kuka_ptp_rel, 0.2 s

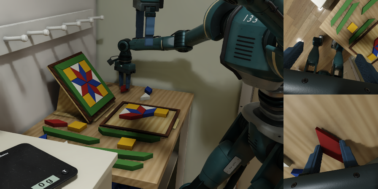R joints 18 64 -9 50 65 -82 -67, 351 -679 36, 0 0 -100, 57 -82 0, 37. L joints 121 20 -93 91 119 -97 72, 415 38 415, 0 0 -100, 0 -100 0, 110. Torso joints 388. Base. Camera 597 877 567, -20 -92 -35, -98 20 4

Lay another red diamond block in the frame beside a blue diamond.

R: PTP_REL {A1 -4.74, A2 1.92, A3 2.61, A4 6.87, A5 1.87, A6 -1.31, A7 6.68}
R: GRIP(33.3)
L: PTP_REL {A1 -0.01, A2 -0.02, A3 -0.01, A4 -0.05, A5 -0.01, A6 -0.01, A7 -0.03}
